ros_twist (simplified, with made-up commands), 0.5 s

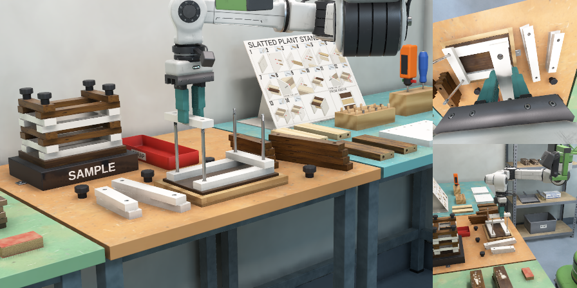R 750 114 978, 0 0 -100, -12 99 0, 29. Base. Camera -577 856 1280, 83 -50 -23, -52 -85 -3

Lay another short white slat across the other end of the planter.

twist: {linear: {x: 0.001, y: 0.000, z: -0.136}, angular: {x: -0.01, y: 0.00, z: -0.01}}
gripper: {position: 0.000}
cmd_vel: {linear: {x: 0.000, y: 0.000}, angular: {z: 0.000}}
